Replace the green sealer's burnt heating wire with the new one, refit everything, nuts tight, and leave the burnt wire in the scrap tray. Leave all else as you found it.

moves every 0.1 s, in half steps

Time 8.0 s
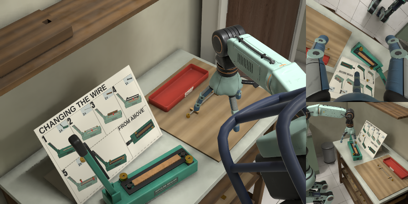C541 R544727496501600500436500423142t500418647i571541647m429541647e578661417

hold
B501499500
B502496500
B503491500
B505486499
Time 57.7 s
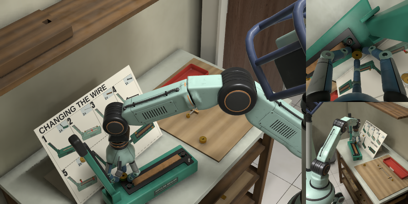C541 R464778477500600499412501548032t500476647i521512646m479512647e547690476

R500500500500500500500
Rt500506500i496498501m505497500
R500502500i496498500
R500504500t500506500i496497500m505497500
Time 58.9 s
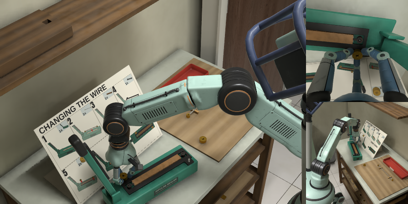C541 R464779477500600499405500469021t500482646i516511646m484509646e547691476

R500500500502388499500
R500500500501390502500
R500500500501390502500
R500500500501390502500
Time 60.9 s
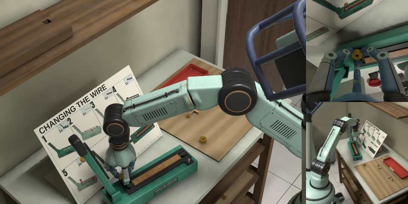C541 R464779477500600500597500477022t500481647i517509646m484510647e547690475

R501498502500562500500t500497500i503502500m497501500
R501498502500586500500t500496500i504503500m496501500
R500500500499602498500i503502500
R498500501499608498500i501501500
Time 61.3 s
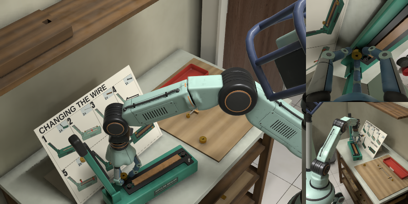C541 R464778477500600500562500421031t500477647i520512646m480511647e547690475

R498500501499612498500m499501500
R500500500500610500500t500499500
R499500498500610500500m497500500
R499500498499610498500i501500500
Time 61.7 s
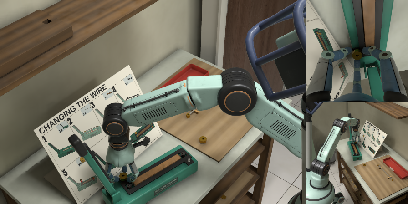C541 R464778477501600500484500401032t500476647i520512646m479512647e547691475

R500500500499610498500
R500500500500610500500
R500500500500610500500
R500500500497610499500
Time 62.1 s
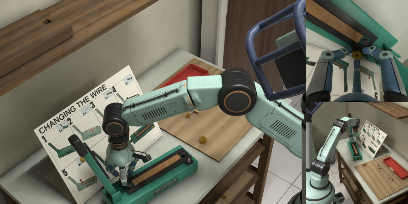C541 R464778477501600500416500446033t500476647i521512646m479512646e547691475

R500500500497610499500
R500500500500610500500
R500500500500608500500
R500500500499596498500
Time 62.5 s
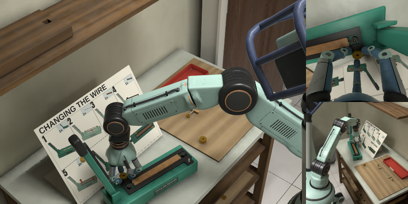C541 R464778477500600499403500523031t500476647i520510646m479512646e547690475

R498500501499576498500i501503501
R498502501500544500500
R500500500
R502500499500502500500
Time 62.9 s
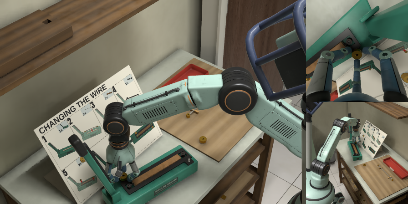C541 R464778477500600499413500549033t500476647i521512646m479512646e547690476

hold
Rt500506499i496498500m504498500
R500502500
Rt500506500i496497500m504498500
R500502500t500499500i496497500m504498500
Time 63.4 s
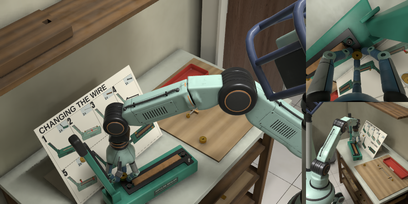C541 R464778477500600499413500549025t500480647i518511647m482510647e547690476

R500502500500494500500t500499500i500499500m504498500
R500502500500468500500t500504499i497498499m503498499
R500502500500438500500t500510497i490495495m509495495
R500500500500414500500t500513495i485491492m514492492
